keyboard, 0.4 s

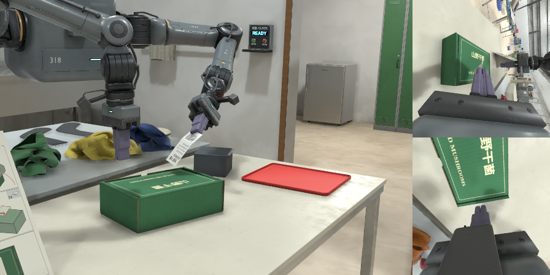R -195 293 1243, 3 100 3, 64 0 -77, 1. L -20 272 1464, -22 43 -87, -56 -79 -25, 0. Base. Camera 465, 1 19 98, 100 -3 0

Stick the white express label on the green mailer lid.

R> z5 L> a52 f10 s89 k2 q11 j4 x1
